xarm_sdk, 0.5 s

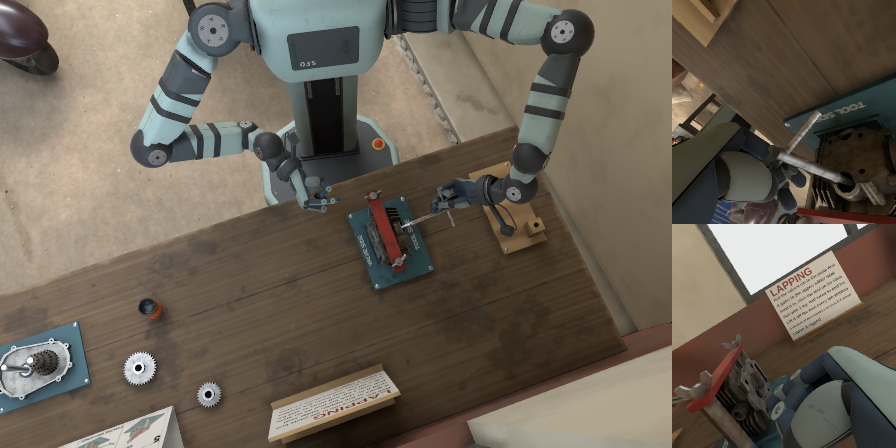R 377 -15 101, 28 94 -17, 96 -29 -1, 0, tips 17 37 67, 15 40 104, 5 37 62, -8 34 55. L 439 196 136, 18 -94 -28, 66 -9 74, 0, tips 12 -52 97, 18 -35 102, 3 -24 94, -9 -37 47. Base. Camera 834 -45 1335, -31 2 -95, 13 99 -2
right.set_servo_cartesian([377.5, -15.2, 100.8, -175.4, -80.2, 68.8])
right.set_gripper_position(0)
right.move_thumb(17.4, 37.2, 67.3)
right.move_index(14.7, 40.1, 104.2)
right.move_middle(5.1, 36.8, 62.1)
right.move_ring(-8.1, 34.1, 55.3)
left.set_servo_cartesian([438.8, 195.7, 135.7, 110.6, 37.3, 23.6])
left.set_gripper_position(0)
left.move_thumb(12.3, -51.8, 97.4)
left.move_index(18.1, -34.9, 102.4)
left.move_middle(3.5, -23.8, 94.1)
left.move_ring(-8.6, -36.9, 46.5)
base.move(0.0, 0.0, 0.0)

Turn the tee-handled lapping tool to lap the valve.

right.set_servo_cartesian([378.6, -13.4, 100.4, -175.4, -80.2, 68.8])
right.move_thumb(17.8, 37.0, 67.5)
right.move_index(14.9, 39.5, 104.0)
right.move_middle(5.2, 36.8, 62.0)
right.move_ring(-8.1, 34.1, 55.2)
left.set_servo_cartesian([439.3, 199.0, 139.3, 121.8, 57.9, 39.4])
left.move_thumb(18.4, -71.2, 82.0)
left.move_index(14.1, -21.2, 94.0)
left.move_middle(3.3, -23.4, 93.8)
left.move_ring(-8.5, -36.3, 46.7)
